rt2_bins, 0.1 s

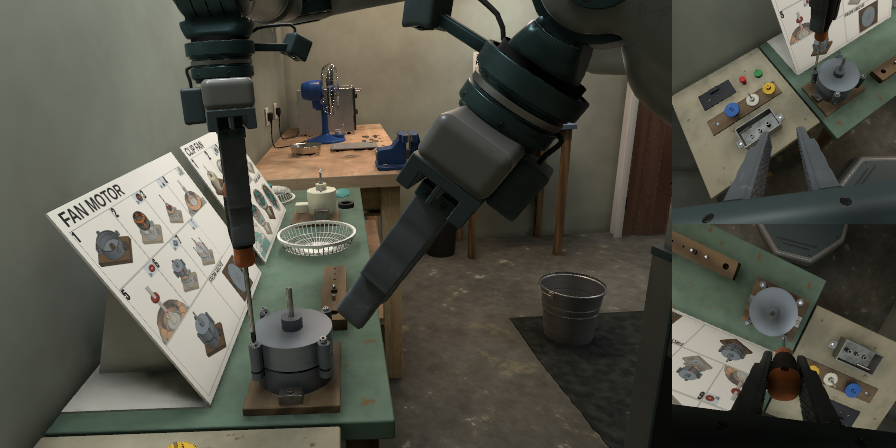R 619 19 233, 0 0 -100, -8 100 0, 32. L 520 221 229, 45 -36 -82, -62 -78 0, 35. Base. Camera 603 570 403, -16 -94 -30, -98 18 -5

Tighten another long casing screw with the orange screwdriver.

0 128 127 126 128 128 122 211 128 128 128 128 128 128 185 128 128 128
